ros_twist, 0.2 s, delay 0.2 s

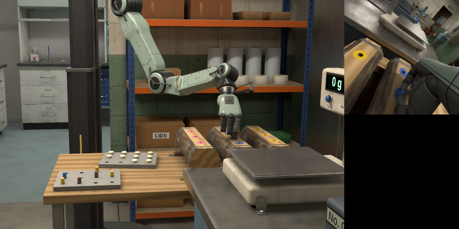R 517 -491 911, 0 0 -100, -4 -100 0, 2, tips 22 39 129, 25 67 131, 8 54 78, -14 50 69. Base. Camera 294 -2102 1302, 0 98 -18, 100 0 1

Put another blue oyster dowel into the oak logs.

twist: {linear: {x: 0.000, y: 0.000, z: 0.000}, angular: {x: 0.00, y: 0.00, z: 0.00}}
gripper: {position: 0.005}
thumb: {thumb_x: -0.001, thumb_y: -0.008, thumb_z: 0.001}
index: {index_x: 0.000, index_y: 0.006, index_z: 0.000}
middle: {middle_x: 0.000, middle_y: 0.000, middle_z: 0.000}
ring: {ring_x: 0.000, ring_y: 0.000, ring_z: 0.000}
cmd_vel: {linear: {x: 0.000, y: 0.000}, angular: {z: 0.00}}
